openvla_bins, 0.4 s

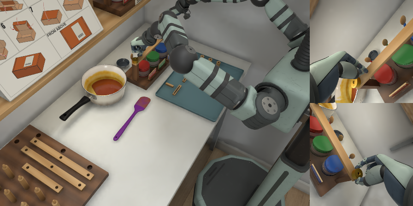R 67 -373 1412, -3 66 75, -96 -22 16, 7, tips 2 25 105, 23 52 105, 5 38 58, -8 35 52. L -67 -218 1280, -4 65 76, 84 43 -32, 0, tips 7 -43 101, 16 -35 103, 6 -37 57, -8 -35 51. Base. Camera 971, 3 -65 -76

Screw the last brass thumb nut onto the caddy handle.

128 128 128 128 128 128 0 132 128 126 124 129 128 128 128 128 128 128 129 128 128 128 128 128 128 0 126 139 132 126 117 133 128 128 129 128 128 128 128 128 128
